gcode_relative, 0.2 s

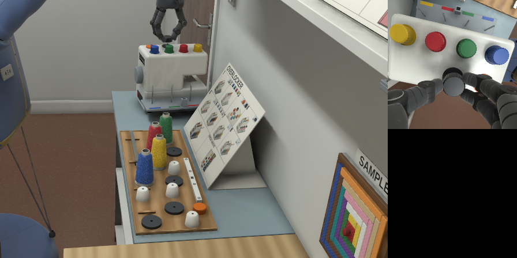R 672 298 285, -1 0 -100, -87 -49 1, 28, tips 0 -26 176, 15 25 178, -15 25 178. Base. Camera 786 -1751 905, 1 90 -45, 100 3 8

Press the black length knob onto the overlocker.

G91 G1 X1.0 Y-0.4 Z-2.0 A0.0 B0.0 C0.0 S12.0
M100 (thumb) 0.0 15.9 -8.0
M100 (index) 0.0 -13.0 -6.0
M100 (middle) 0.0 -12.5 -6.0
